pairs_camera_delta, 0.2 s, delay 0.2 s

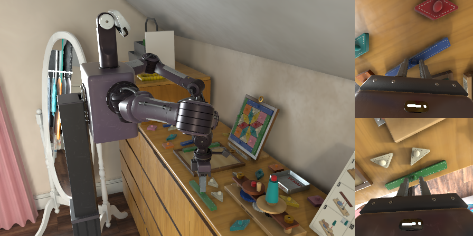R 98 267 1232, 2 94 35, 6 35 -94, 28. L 106 104 1724, 2 94 35, 99 2 -11, 29. Base. Camera 1759, -2 -94 -35

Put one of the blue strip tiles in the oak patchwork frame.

L: position x=+0 y=+0 z=-1 rotation rx=+0.0 ry=+0.0 rz=-0.1 grip=-29 | base forward=+0 left=+0 turn_left=+0.0
